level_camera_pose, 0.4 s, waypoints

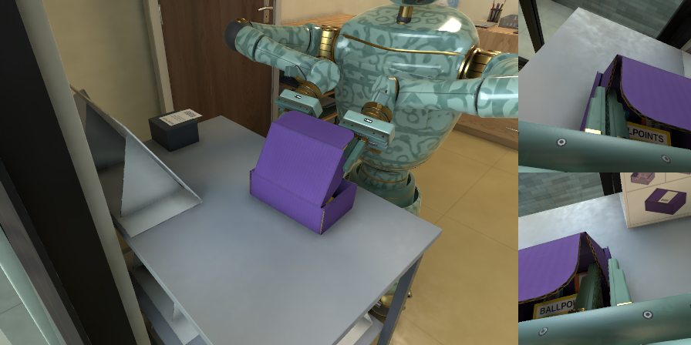R 44 391 760, -60 53 -60, -70 2 71, 12. L 187 395 626, -55 54 -64, -78 -5 63, 2. Base. Camera 534, 0 55 83, 100 0 0
R511598440440553440430502571012 L547599406445554436422495563002 B500500500

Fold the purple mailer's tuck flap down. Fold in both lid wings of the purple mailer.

R510586448453569446419489557017 L547599406444554436422494563000
